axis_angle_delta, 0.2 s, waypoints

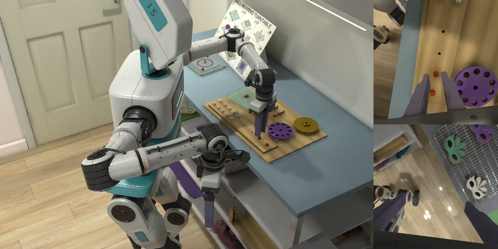R 323 -392 197, 0 0 -100, 0 -100 0, 128. L 445 163 58, 0 0 -100, 50 87 0, 26. Base. Camera 428 -1289 1194, -15 78 -61, 98 18 -2

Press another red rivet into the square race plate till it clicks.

right position: 0.0 0.0 0.0
left position: 0.0 0.0 -1.4; rotation: -0.12 -0.17 -0.98 0.3
base: 0.0 0.0 0.0
